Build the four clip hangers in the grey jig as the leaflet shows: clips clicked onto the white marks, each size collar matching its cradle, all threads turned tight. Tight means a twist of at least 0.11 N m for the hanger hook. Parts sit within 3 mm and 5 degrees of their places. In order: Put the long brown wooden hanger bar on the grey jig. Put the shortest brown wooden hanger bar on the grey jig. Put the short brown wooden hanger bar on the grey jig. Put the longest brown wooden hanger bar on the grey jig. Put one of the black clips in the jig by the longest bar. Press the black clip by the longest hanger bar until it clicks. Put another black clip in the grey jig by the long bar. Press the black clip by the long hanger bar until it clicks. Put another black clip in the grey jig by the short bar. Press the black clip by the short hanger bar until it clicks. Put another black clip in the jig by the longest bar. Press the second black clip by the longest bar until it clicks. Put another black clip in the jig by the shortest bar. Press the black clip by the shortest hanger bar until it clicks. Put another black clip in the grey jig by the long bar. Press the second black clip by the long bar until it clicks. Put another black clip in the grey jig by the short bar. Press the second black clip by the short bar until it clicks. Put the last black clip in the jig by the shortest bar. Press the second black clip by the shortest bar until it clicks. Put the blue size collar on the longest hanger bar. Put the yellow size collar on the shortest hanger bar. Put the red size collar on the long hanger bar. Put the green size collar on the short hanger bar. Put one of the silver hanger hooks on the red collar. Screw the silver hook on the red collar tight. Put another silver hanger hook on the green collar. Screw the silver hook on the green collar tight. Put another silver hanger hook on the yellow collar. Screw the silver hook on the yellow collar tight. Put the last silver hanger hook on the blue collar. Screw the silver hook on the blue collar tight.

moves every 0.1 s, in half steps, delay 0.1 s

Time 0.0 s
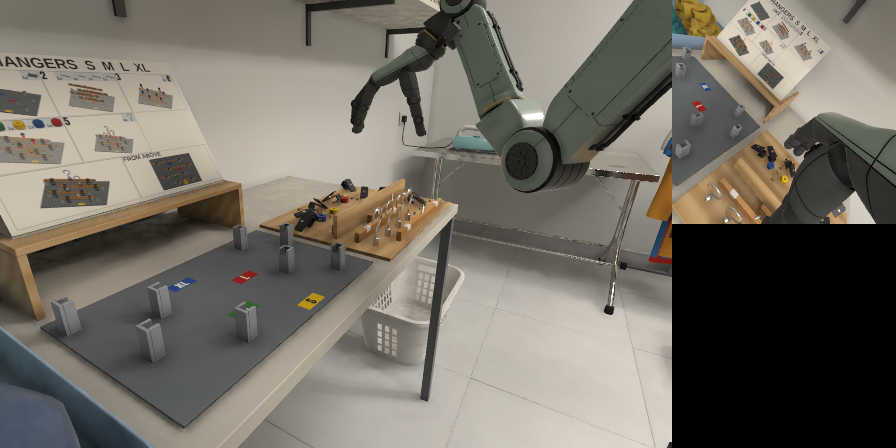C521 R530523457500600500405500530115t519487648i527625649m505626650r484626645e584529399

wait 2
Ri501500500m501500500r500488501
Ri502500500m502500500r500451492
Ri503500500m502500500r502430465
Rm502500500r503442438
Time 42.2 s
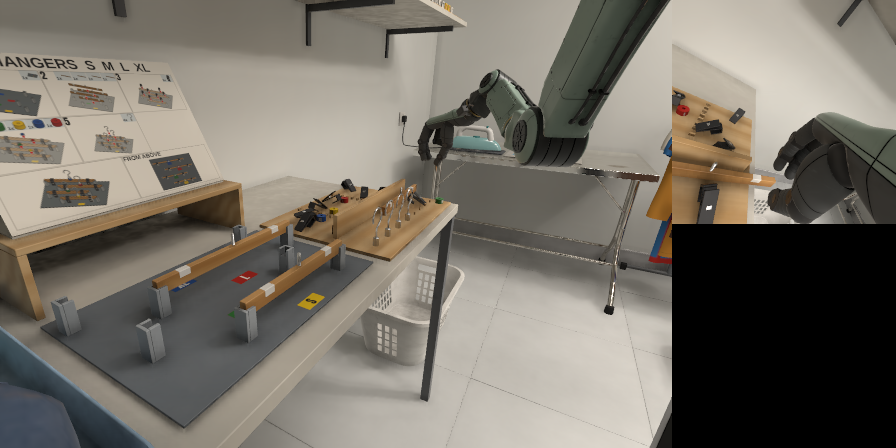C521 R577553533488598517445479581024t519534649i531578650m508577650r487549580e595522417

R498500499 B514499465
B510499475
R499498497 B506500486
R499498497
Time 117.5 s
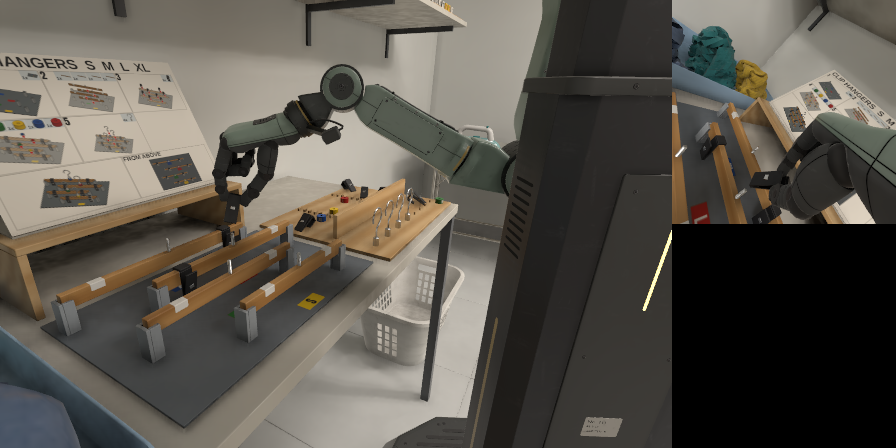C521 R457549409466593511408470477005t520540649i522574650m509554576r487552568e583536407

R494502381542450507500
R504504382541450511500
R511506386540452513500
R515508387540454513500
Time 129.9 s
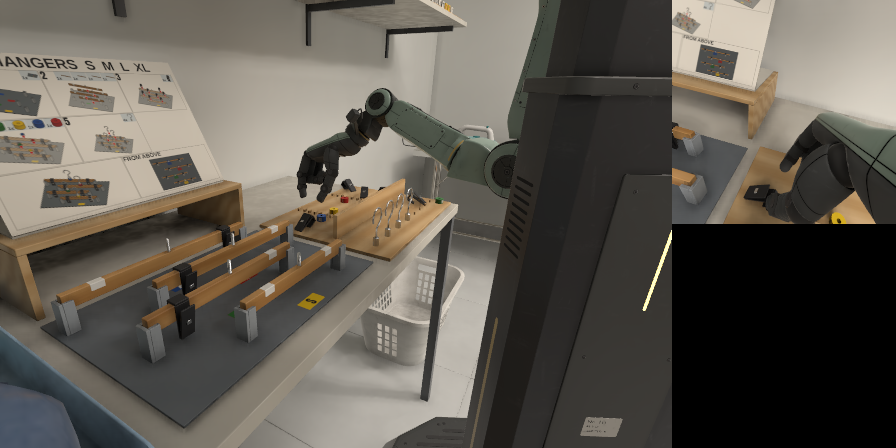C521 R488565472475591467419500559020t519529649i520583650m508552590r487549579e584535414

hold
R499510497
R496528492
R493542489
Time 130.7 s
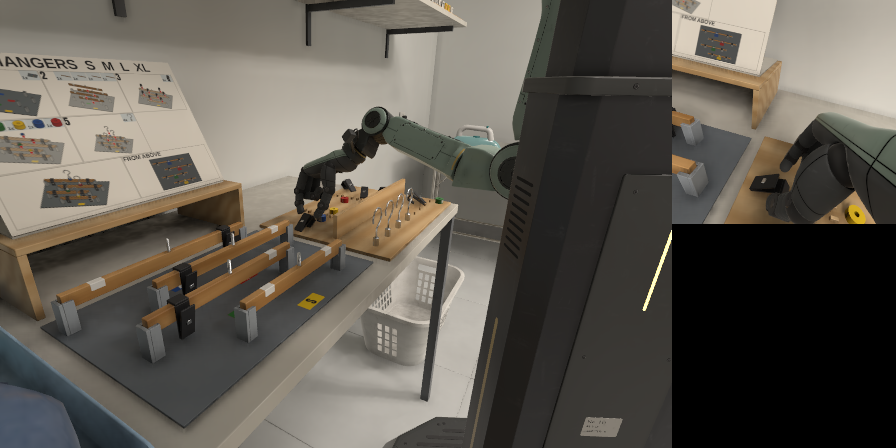C521 R486576470475591468420500560020t519529649i520583650m508552590r487549579e586536411

R499510497
hold
hold
Rt500504500i500498500
Rt501507500i501494500
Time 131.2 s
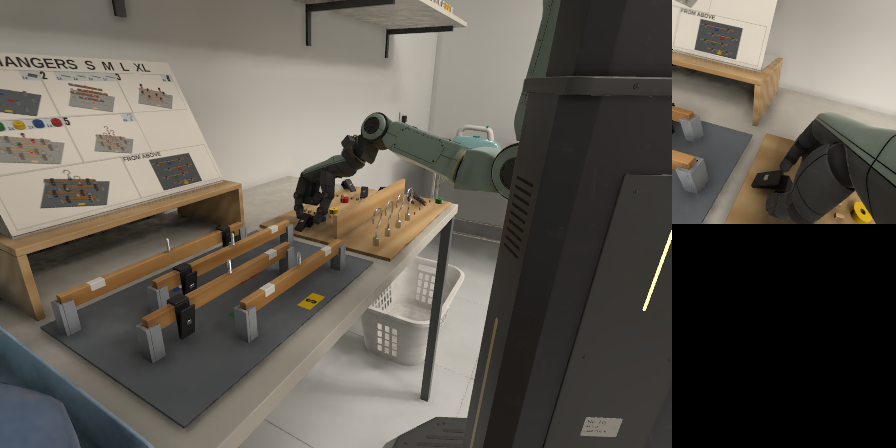C521 R486578469475591468420499560019t519529649i520583650m508552590r487549579e586536411

Rt501507500
Rt500506500i500494500
Rt500506500i501494500
Rt500506499i501494500
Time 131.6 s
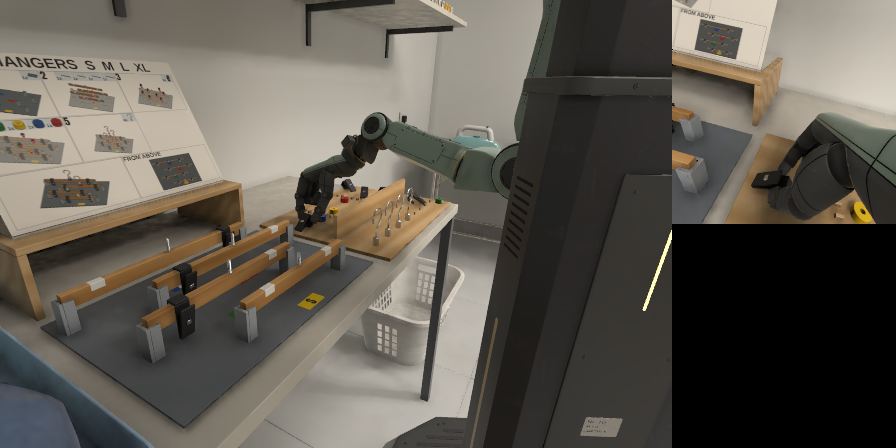C521 R486578469475591468420499560008t520537649i521576650m508552589r487549579e586536411

Rt500503499i500497499
Rt500507498i500493498m500500498r500500498
Rt501511496i502489496m500500496r500500496
Rt501512496i502488496
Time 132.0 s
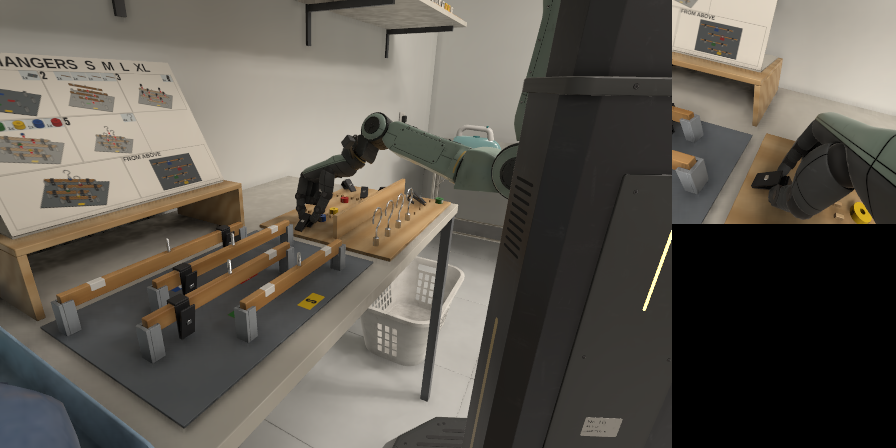C521 R486578469475591468420499560006t520538649i521575650m508552589r487549579e586536411

Rt501513496i502488496m500500496r500500497
R498492499498500499500m500500496r500500497
R498482499m500500496r500500497
R498472499m500500496r500501497
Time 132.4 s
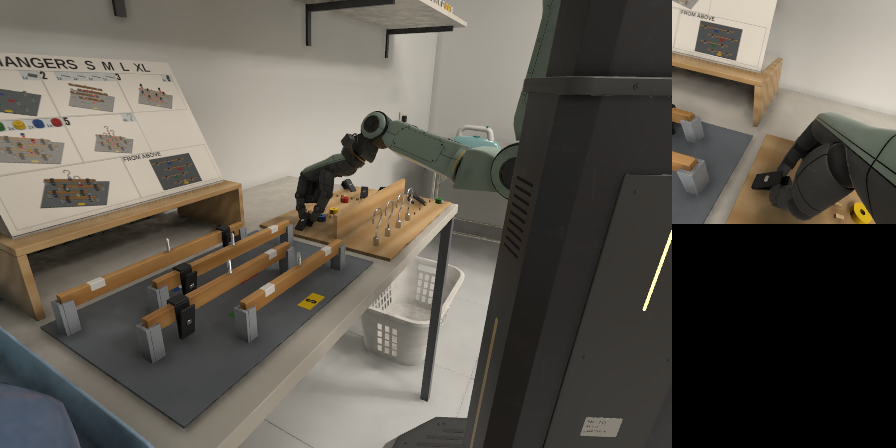C521 R486577469475591467420500560005t519539648i521573650m508553583r487549574e586536411

R500462500i501488497m500500496r500501497
R500458500t502514496m500500496r500501497
R500460500m500500497r500501497
R500474500i502487496m500501497r500501497
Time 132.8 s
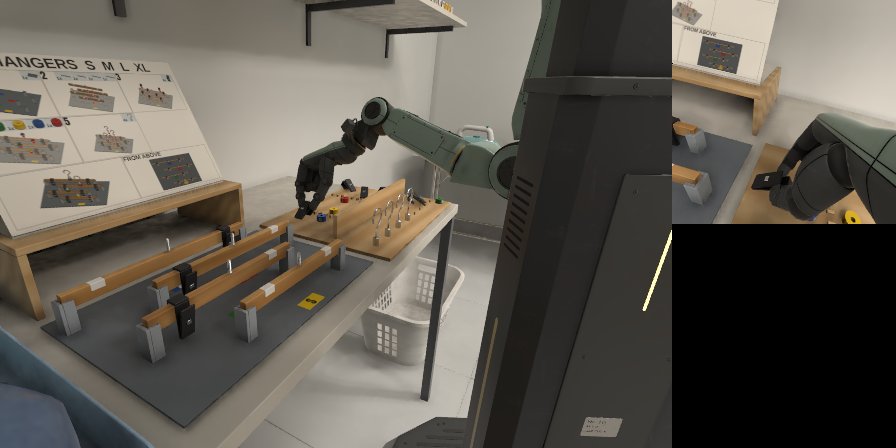C521 R486569469475591467420500560005t519540648i521574650m508553578r487550570e585536412

hold
hold
hold
R491470489499498502500
R481440473501496503500
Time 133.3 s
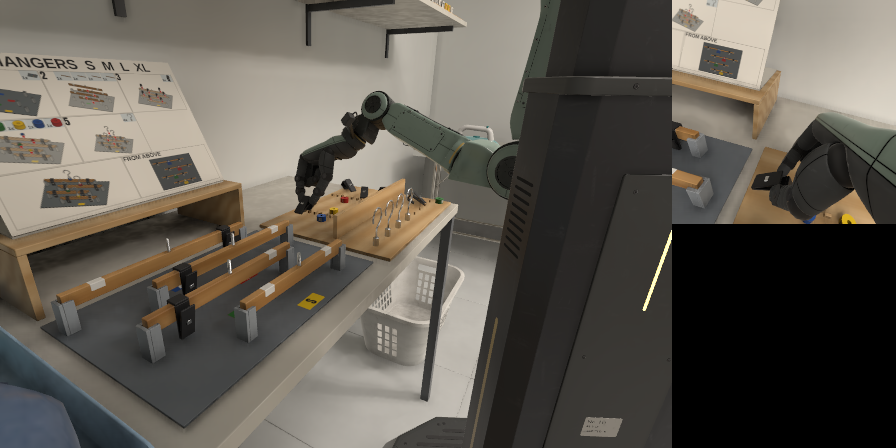C521 R486566469475591467420500560005t519540648i521574650m508554576r487551567e585536412

R466428449508488507500
R453430424517478512500
R441452408526468519500
R435478400531458522500
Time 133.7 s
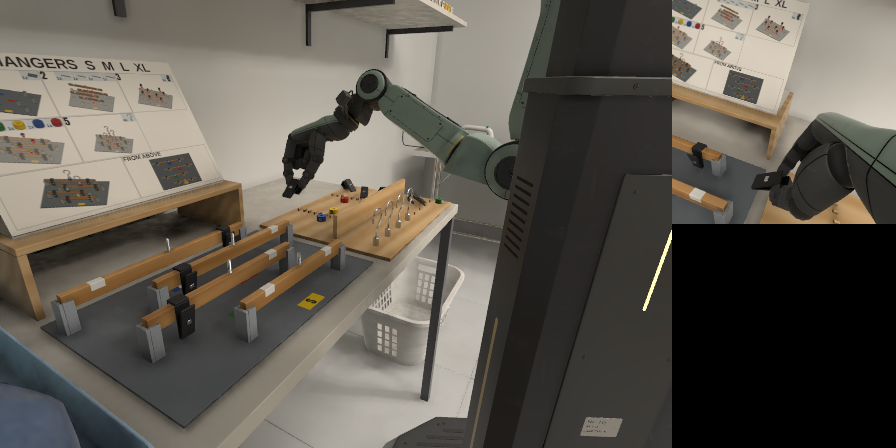C521 R479552458473592471415492552005t519540648i521574650m508554576r487551567e583535412

R435494395534454524500
R433498395537452522500
R433500393539452521500t503513497r500501500
R433502393540452519500
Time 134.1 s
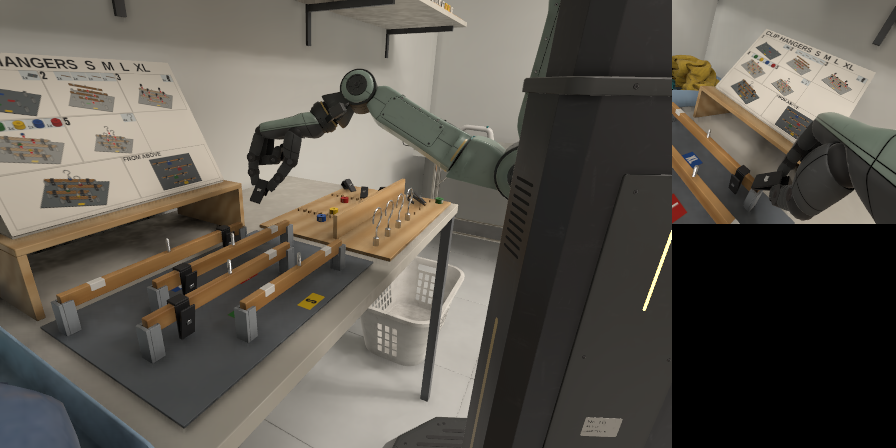C521 R466549439467593484407471521005t519540648i521574650m508554576r487551567e584536409

R432502392541452515500
R431502394542452513500
R431502394543452511500
R433502395546452508500
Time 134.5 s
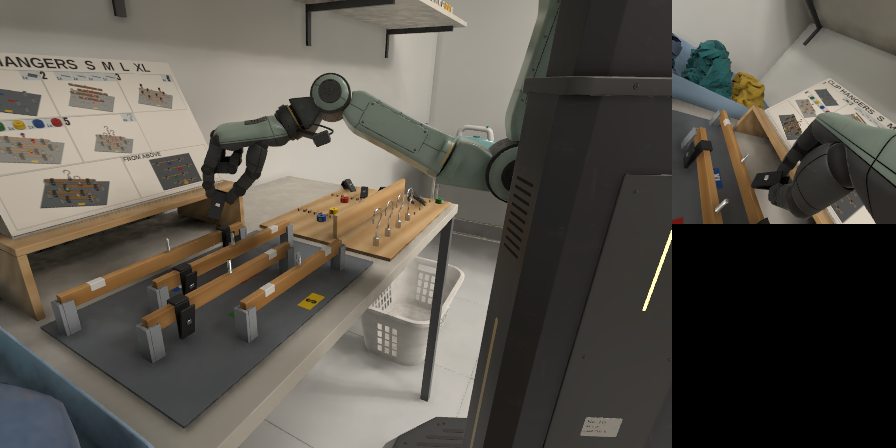C521 R448549414458591503413461471005t520540649i521574650m508554576r487552567e577535409

R433500395546452506500
R432502392547454504500
R431504394546456502500
R434510397544460499500
